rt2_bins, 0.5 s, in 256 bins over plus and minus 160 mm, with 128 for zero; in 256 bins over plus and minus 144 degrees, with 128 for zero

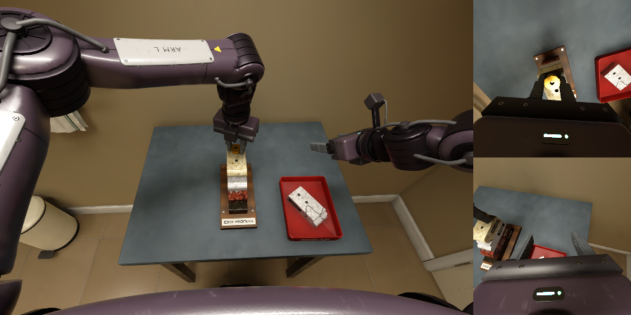R 487 -263 212, 67 23 -71, 31 -95 0, 78. L 523 -17 152, 0 0 -100, -40 -92 0, 29. Base. Head -2 53. Camera 130 -5 633, 60 -2 -80, -4 -100 0

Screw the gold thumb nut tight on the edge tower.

0 128 128 128 128 128 128 75 128 128 128 128 128 75 255 128 128 128 128 128
